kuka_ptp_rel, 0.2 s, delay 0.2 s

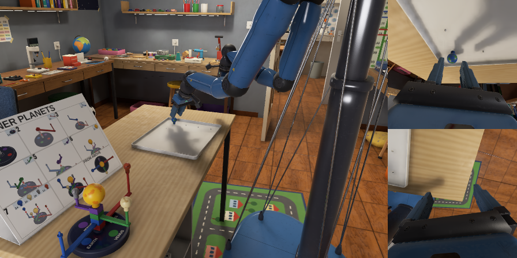R joints 12 4 111 0 -106 133, 476 -298 139, 16 -3 -99, 56 -82 12, 94. L joints -31 25 64 -8 -62 18, 613 -72 63, 45 -12 -88, 26 96 0, 39. Torso joints 688. Base. Camera -106 1075 535, 44 -81 -38, -88 -48 2

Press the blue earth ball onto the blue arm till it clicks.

R: PTP_REL {A1 0.00, A2 -0.10, A3 0.20, A4 0.00, A5 -0.05, A6 0.00}
L: PTP_REL {A1 0.14, A2 1.97, A3 -5.33, A4 -0.32, A5 3.39, A6 0.48}
